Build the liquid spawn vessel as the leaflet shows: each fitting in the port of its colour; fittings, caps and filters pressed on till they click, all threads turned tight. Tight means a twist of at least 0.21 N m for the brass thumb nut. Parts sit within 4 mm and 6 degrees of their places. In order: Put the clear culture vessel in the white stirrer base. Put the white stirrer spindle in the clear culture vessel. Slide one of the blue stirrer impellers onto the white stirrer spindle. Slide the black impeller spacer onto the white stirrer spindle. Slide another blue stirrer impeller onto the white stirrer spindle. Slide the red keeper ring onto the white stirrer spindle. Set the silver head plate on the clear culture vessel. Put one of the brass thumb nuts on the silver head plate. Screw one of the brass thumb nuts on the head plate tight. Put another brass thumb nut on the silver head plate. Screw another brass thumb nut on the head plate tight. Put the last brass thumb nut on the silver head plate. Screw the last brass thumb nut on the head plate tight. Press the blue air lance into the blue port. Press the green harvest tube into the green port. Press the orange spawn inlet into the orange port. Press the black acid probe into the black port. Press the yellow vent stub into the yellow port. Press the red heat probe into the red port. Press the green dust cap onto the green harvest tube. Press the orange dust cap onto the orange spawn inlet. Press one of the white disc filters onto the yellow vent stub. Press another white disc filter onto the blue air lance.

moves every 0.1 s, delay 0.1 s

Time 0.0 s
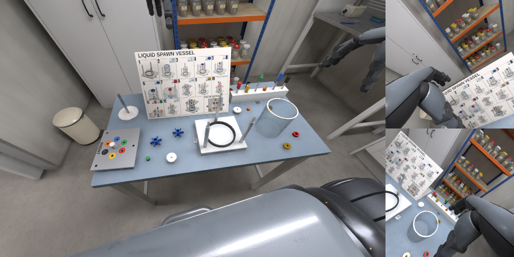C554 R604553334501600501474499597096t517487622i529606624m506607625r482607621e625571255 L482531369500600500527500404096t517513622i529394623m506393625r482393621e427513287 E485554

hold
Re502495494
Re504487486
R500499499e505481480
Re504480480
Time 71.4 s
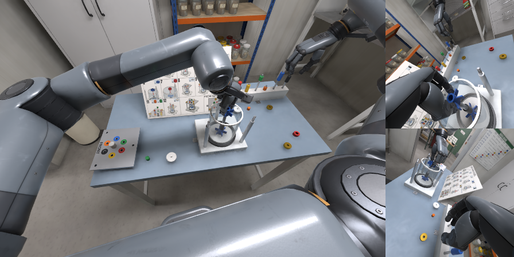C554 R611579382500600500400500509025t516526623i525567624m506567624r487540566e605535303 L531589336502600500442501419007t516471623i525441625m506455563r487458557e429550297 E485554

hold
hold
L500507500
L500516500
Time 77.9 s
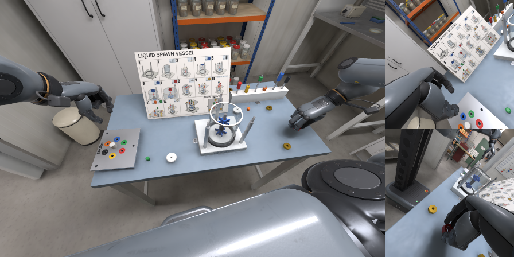C554 R612613338501600500402501481017t517528623i525560625m506563624r487541565e619526270 L431580320500600500483500401015t517476623i525432625m506456575r487460566e375538225 E485554

R453459499500496500500t502514496i499492497m500494497r500500497
R452462498500496501500t502517495i499490497m500493497r500500497
R451463498499496501500t502519494i499489496m500492496
R449464498499497501500t502521493i499488495m500491496r500500497
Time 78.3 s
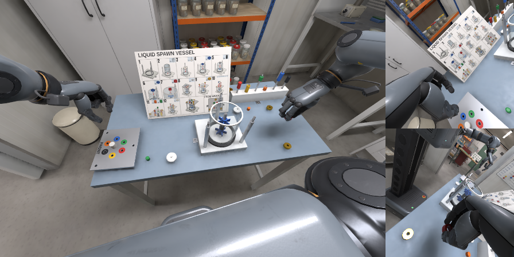C554 R591595337501600501403501475016t517529623i525559625m506563624r487541561e619523263 L431579320499600500483500401015t517476623i525432625m506456575r487460566e375538225 E485554

R448466498500497501500t503524492i499487495m500490496
R448468498500496500500t502521493i499489496m500491496r500501497
R446469498500496500500t502519494i499490497m500492497
R444472498499496501500t502521493i499489496m500491496r500501498
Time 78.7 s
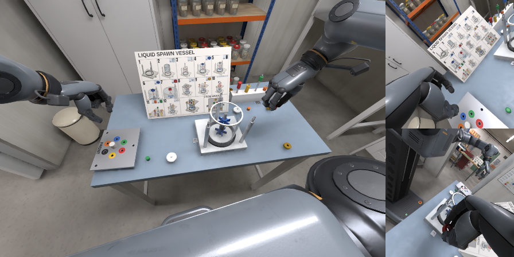C554 R564579336501600501405501469015t516529623i525559625m506563624r487541558e619522266 L431579320499600500483500401015t517476623i525432625m506456575r487460566e375538225 E485554

R444477497499496501500t502518494i499490496m500492497r500501499
R443482497500496501500t502521493i499489495m500491496r500501499
R444494498500495501500t503523492i499488495m500490496
R450508498500495501500
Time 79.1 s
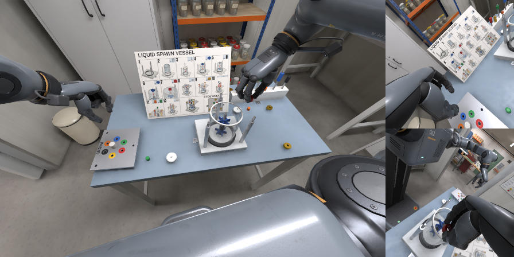C554 R542573335501600500407501463015t516529623i525559624m506563624r486542557e617526278 L431579320499600500483500401015t517476623i525432625m506456575r487460566e375538225 E485554

R467520499500497501500
R484526499500498501500
R495523499
R500516499t502520493i499489496m500491496
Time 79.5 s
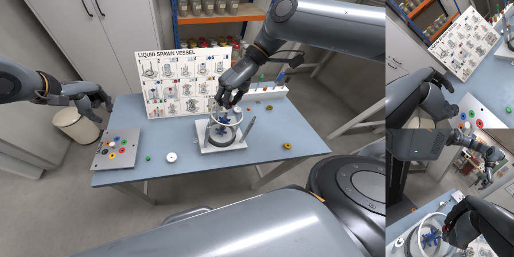C554 R532582334500600500408500460015t516529623i525559624m506563624r486543557e615529285 L431579320500600500483500401015t517476623i525432625m506456575r487460566e375538225 E485554

R501510499t502515495i499492497m500493497
R500506500
R500503501
hold
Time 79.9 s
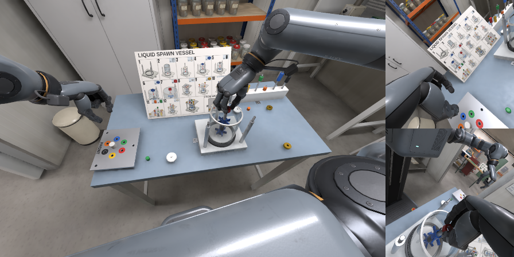C554 R533585334500600500408500460016t517529623i525559624m506563624r486543557e615529285 L431579320500600500483500401015t517476623i525432625m506456575r487460566e375538225 E485554

hold
hold
R500500499501500500500
R500501499502500501500
R501501498502500502500
